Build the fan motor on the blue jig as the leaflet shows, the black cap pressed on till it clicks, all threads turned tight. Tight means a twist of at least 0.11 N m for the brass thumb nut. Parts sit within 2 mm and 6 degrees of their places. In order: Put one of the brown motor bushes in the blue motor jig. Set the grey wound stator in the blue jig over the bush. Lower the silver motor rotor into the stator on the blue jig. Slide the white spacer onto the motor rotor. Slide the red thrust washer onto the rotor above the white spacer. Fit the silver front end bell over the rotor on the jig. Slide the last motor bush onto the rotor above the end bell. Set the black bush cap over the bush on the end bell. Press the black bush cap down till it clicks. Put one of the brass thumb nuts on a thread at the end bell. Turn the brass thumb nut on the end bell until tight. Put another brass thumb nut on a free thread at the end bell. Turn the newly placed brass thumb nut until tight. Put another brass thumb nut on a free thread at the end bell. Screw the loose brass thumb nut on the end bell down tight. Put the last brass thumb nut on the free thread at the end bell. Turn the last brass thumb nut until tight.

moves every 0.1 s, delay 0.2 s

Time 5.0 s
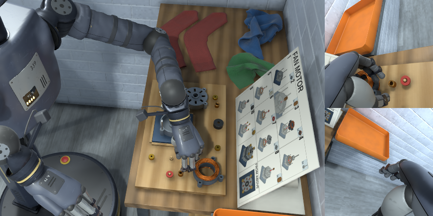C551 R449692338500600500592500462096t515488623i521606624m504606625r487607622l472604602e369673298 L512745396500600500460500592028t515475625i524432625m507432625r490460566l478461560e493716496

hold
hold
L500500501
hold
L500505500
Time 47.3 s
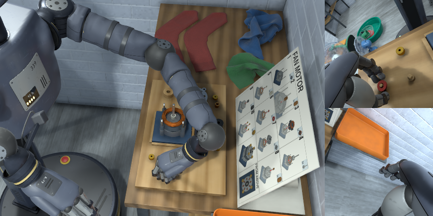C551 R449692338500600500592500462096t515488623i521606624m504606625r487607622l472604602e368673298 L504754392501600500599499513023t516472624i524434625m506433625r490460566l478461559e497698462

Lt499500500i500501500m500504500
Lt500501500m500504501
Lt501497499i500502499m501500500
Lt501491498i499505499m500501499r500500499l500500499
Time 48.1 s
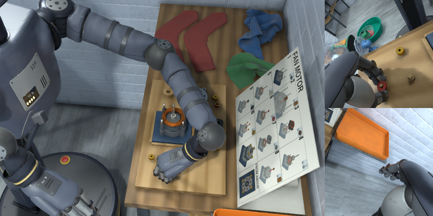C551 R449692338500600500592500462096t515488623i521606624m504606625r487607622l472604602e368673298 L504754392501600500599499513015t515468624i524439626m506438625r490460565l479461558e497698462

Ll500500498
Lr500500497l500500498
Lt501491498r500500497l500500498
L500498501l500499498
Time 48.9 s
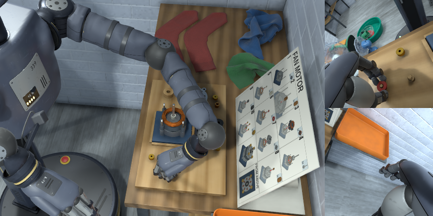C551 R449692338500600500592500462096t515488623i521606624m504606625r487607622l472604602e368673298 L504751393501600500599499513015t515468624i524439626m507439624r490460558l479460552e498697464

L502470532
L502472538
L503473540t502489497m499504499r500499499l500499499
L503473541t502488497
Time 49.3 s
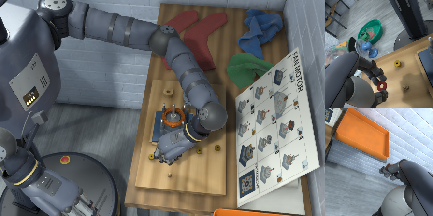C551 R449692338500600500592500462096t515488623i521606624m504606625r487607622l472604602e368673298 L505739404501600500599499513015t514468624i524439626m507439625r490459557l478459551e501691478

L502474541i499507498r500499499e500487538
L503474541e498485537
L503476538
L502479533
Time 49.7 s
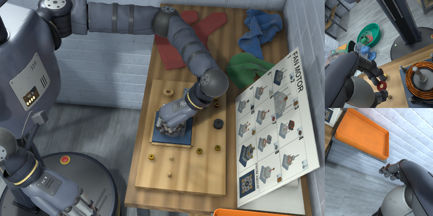C551 R449692338500600500592500462096t515488623i521606624m504606625r487607622l472604602e368673298 L506727422501600499599499513014t515468624i524439626m506439625r490458556l478458551e501685495

L501485525
L501490516
L501495508
hold
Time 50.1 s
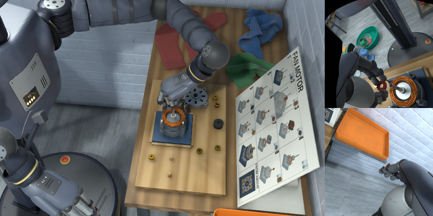C551 R449692338500600500592500462096t515488623i521606624m504606625r487607622l472604602e368674298 L507719435501600500599499513014t515468624i524439626m506438625r490458556l478458551e500683504

hold
hold
L500506500501500501500
L501511501
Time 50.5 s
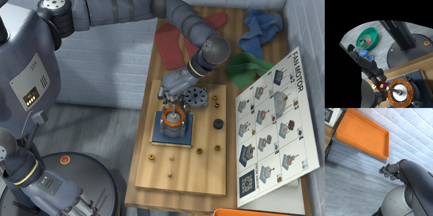C551 R449692338500600500592500462096t515488623i521606624m504606625r487607622l472604602e368674298 L507718436501600500599499513014t515468624i524439626m506438625r490458556l478458551e500683505

L501512501
L501510500
L500508500
L500507500
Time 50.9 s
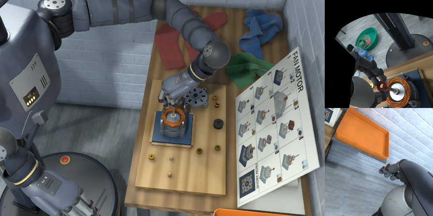C551 R449692338500600500592500462096t515488623i521606624m504606625r487607622l472604602e368674298 L507722436500600501599500513014t515468624i524439626m506438625r490458556l478458551e500684504

L500510500
L500514500
L500519500e499506501
L500521500e500505499
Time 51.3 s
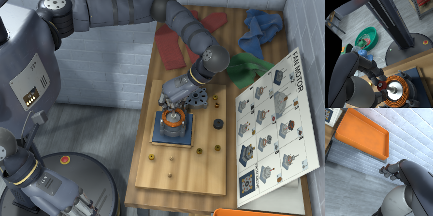C551 R449692338500600500592500462096t515488623i521606624m504606625r487607622l472604602e368673298 L507726436500600501599500513014t515468624i524439626m506438625r490458556l478458551e499686504

L500518500t501490497m500505498
L500514500
L500510500500500500500
L500507500
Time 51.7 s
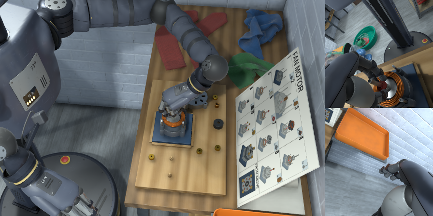C551 R449692338500600500592500462096t515488623i521606624m504606625r487607622l472604602e368673298 L508735436500600501599500513014t515468624i524439626m506439625r490458556l478458551e499690505

hold
hold
hold
Lt500495499i499504499m500502499
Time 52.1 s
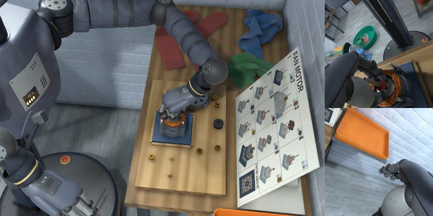C551 R449692338500600500592500462096t515488623i521606624m504606625r487607622l472604602e368673298 L507737436500600501599500513014t514468624i524439626m506439625r490458556l478458551e499690505

Lt500499500i500501500m500501500
Lt500501500i500498500m500498500
Lt500502500i500497500m500497500
Lt500504500i500496500m500496500
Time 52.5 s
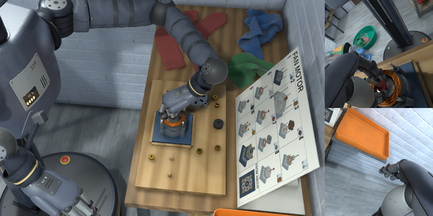C551 R449692338500600500592500462096t515488623i521606624m504606625r487607622l472604602e368673298 L507737436500600501599500513016t514469625i525438626m506438625r490458556l478458551e499690505

Lt500505500i500494500m500495500r500501502l500501501
Lt501504500i500496500m500497500r500502506l501503503
Lt501504500r500501505l500502504
Lt501504500i499499499m501499500r500501503l501502506
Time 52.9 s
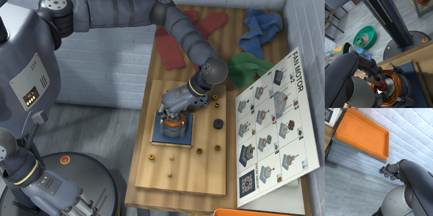C551 R449692338500600500592500462096t515488623i521606624m504606625r487607622l472604602e368673298 L507737436500600501599500513024t514472624i524433626m506433625r490459558l478459552e499690505

Lt501504500r500500502
L500496500t501505501i499499500r500500502l501500504
L500488500r500500502l500500502
L500476500r500500502l500500502
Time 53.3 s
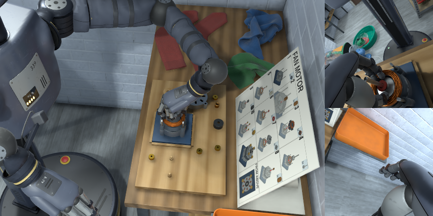C551 R449692338500600500592500462096t515488623i521606624m504606625r487607622l472604602e368673298 L507737436500600501599500513026t515473624i524432625m507433625r490460562l479461557e499690505

L500466500t500499500i500501500r500500502
L500463501t499507500i500492500m500491501r500500502
L501466503500498500500t499515500i500483500m500482501r500500502e501484501
L504475507500492500500t499523500i500476500m500477501e498486510
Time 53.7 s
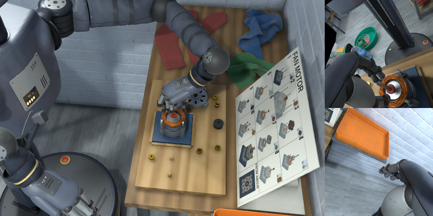C551 R449692338500600500592500462096t515488623i521606624m504606625r487607622l472604602e368673298 L508723436500600501599500513032t516477625i523431626m507431625r490459565l479461559e499685504

R500500500 L508487513500484500500t500526500i500474500m500474500
L511498518500478501500i500484500m500481499
L512505520500475501500t501511499
L512509520500474500500i500497499
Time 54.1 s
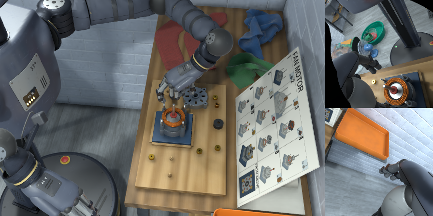C551 R449692338500600500592500462096t515488623i521606624m504606625r487607622l472604602e368673298 L511717441499600501594500534090t515506625i523400626m507401626r490459566l479461560e497682512

L511511519500474499500t500501500
L511512518500474499500e484502530
L511512518499474500500e483500529
L511513518499474500500
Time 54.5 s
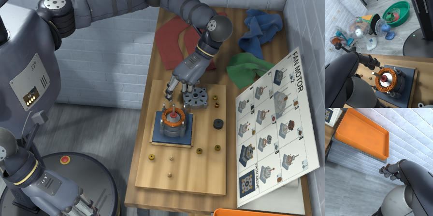C551 R449692338500600500592500462096t515488623i521606624m504606625r487607622l472604602e368673298 L516721450500600501574500567096t515509624i523397625m507397625r490459566l479461560e491684525

L511513518500475500500
L511512518500475499500
L511513518500474499500
L511513518500474499500
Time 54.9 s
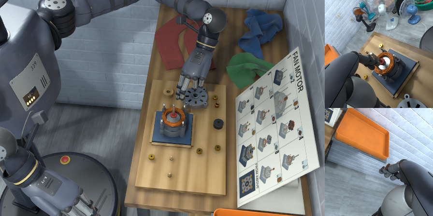C551 R449692338500600500592500462096t515488623i521606624m504606625r487607622l472604602e368674298 L520726456499600500547500588096t515509624i523397625m507397625r490459566l479461560e485684534

L510515517500474500500
L509517515500474500500
L508519513500475499500
L506520510500478499500
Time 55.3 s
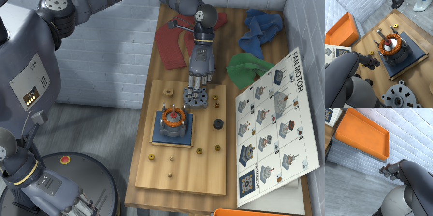C551 R449692338500600500592500462096t515488623i521606624m504606625r487607622l472604602e368673298 L525734465500600500504500600096t515509624i523397625m507397625r490459566l479461560e475685545

L504522507500482500500
L502521504500489500500
L501518502
L500513500500499500500
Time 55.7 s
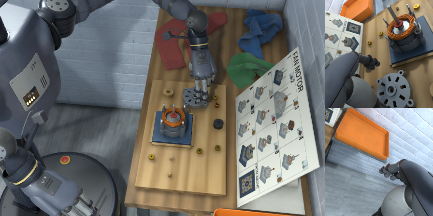C551 R449692338500600500592500462096t515488623i521606624m504606625r487607622l472604602e368673298 L527742468500600500478500598096t515509624i523397625m507397625r490459566l479461560e471685549

hold
L500501500
hold
hold
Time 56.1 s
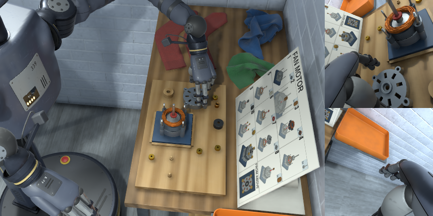C551 R449692338500600500592500462096t515488623i521606624m504606625r487607622l472604602e368673298 L528746468500600500476500597096t515509624i523397625m507397625r490459566l479461560e471686549

L499506500e501496500
L498511500500501499500e501498499
L499512500
L499512500t500499500i500502500m500501500
L500509500t500494501i500504501m499503500r500500499l500500499
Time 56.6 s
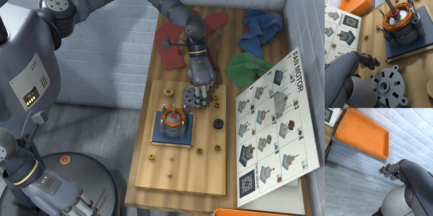C551 R449692338500600500592500462096t515488623i521606624m504606625r487607622l472604602e368673298 L527749468501600500477500597096t515509624i523397625m507397625r490459566l479461560e471686549

L501505500t500499500i500501500m500501500r499500500l501500500
L500502500t500499500m500501500
Li500499500r500500501
Lt500498500i500504500m500505500
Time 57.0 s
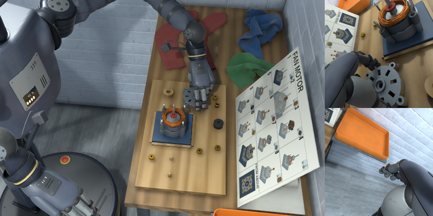C551 R449692338500600500592500462096t515488623i521606624m504606625r487607622l472604602e368673298 L527752468501600500477500597093t515507624i523399625m507399625r490460566l479461559e471687548

L500500500t500497500i500505500
Lm500505500
Li500504500m500505500
Li500505500m500505500
Lt500499500i500505500m500505500
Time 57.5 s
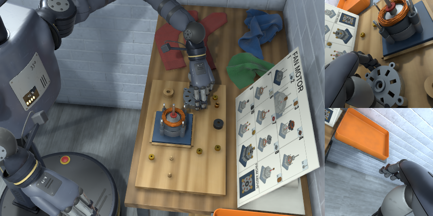C551 R449692338500600500592500462096t515488623i521606624m504606625r487607622l472604602e368673298 L527753468501600500477500597085t515504625i523404625m506404625r490460566l479461560e471687548

Lt500502500i500505500m500505500
Lt500499500i500501500m500501500
Lt500490501i500503500m500503500r500500499l500500499
Lt500480502i500506501m500505500r500500497l500500498
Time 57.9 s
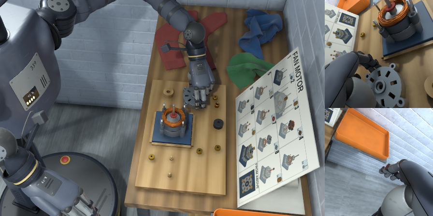C551 R449692338500600500592500462096t515488623i521606624m504606625r487607622l472604602e368673298 L527753468501600500477500597082t515505624i523408625m506409625r490460566l479461560e471687548

Lt500476501i500510500m500509499l500500497
Lm500510499r500500497
Lt501479501i499512500m500511499r500500497l501499497
Lr500500497
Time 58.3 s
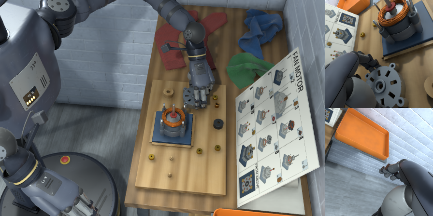C551 R449692338500600500592500462096t515488623i521606624m504606625r487607622l472604602e368673298 L527753468501600500477500597078t515502625i524408625m506409625r490460564l479461557e471687548

Lr500500497l501499498
L500498500r500500497l500500498
L500492500
L500484500r500499497l500500498
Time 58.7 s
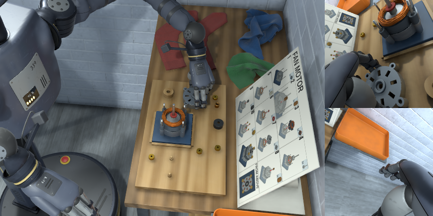C551 R449692338500600500592500462096t515488623i521606624m504606625r487607622l472604602e368673298 L527753468501600500477500597078t515502625i524409625m507409625r490460560l479460554e471687548

L500474500
L499468499
L497466496r499499499l500499499
L495467492500501500500
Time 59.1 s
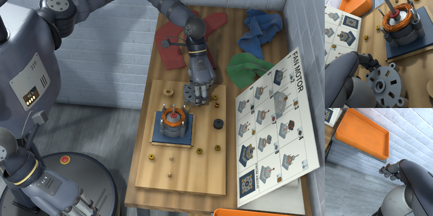C551 R449692338500600500592500462096t515488623i521606624m504606625r487607622l472604602e368673298 L527744468501600500477500597078t515502625i524409625m507409625r491459557l479460552e470685549

L491469486500502500500
L487471479500502501500t502479501r500499499l500499499
L483473472500503501500
L480474467500503500500
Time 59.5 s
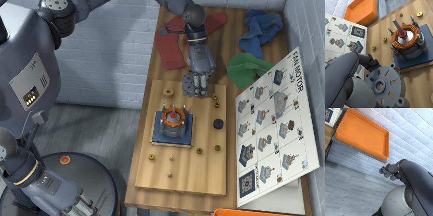C551 R449692338500600500592500462096t515488623i521606624m504606625r487607622l472604602e368673298 L524730463501600500479500598078t515502625i524409625m507409625r490458557l478459552e472683548

L479474465500503500500e516493487
L479475466500504500500
L480479469500503500500
L482484472500503500500
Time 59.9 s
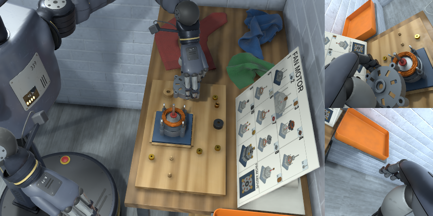C551 R449692338500600500592500462096t515488623i521606624m504606625r487607622l472604602e368673298 L517720451501600500483500598078t516502625i524409625m507409625r490457556l478458551e477681544

L486493477
L489501482
L493508489499501501500
L496511495t500479501
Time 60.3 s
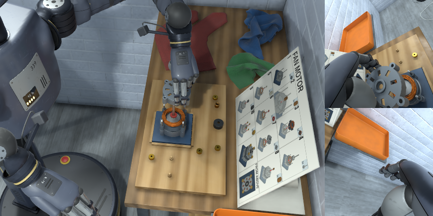C551 R449692338500600500592500462096t515488623i521606624m504606625r487607622l472604602e368673298 L508714438501600500487500599078t516502625i524409625m507409625r490457556l478458551e484680536

L499508499
hold
hold
hold
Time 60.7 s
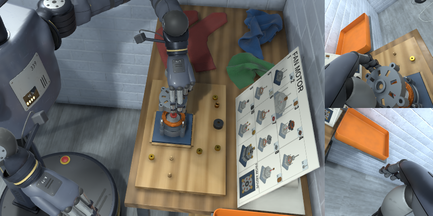C551 R449692338500600500592500462096t515488623i521606624m504606625r487607622l472604602e368673298 L507717436500600500488500599078t516502625i524409625m507409625r490457556l478458551e484681536

L500505501500500499500
L501511501501501499500
L502514501
L501514501500501499500
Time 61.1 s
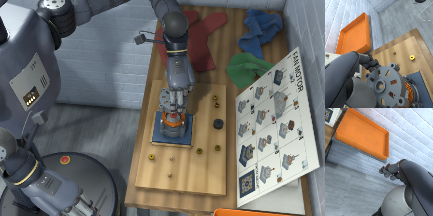C551 R449692338500600500592500462096t515488623i521606624m504606625r487607622l472604602e368673298 L507719436501600500488500599078t516502625i524409625m507409625r490457556l478458551e484681536

L500512501
L500508500
L500506500
L500506500
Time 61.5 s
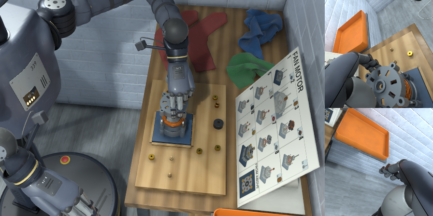C551 R449692338500600500592500462096t515488623i521606624m504606625r487607622l472604602e368673298 L508725436502600500489500599078t516502625i524409625m507409625r490457556l478458551e484683536

L500508500
L500510500
L500510500
L500507500
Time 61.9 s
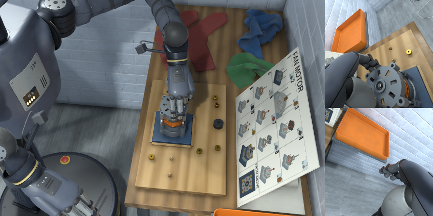C551 R449692338500600500592500462096t515488623i521606624m504606625r487607622l472604602e368673298 L508728436502600500489500599078t516502625i524409625m507409625r490457556l478458551e483685536

L500505500t499480501
L500506500
L500510500e500500500
L501513501
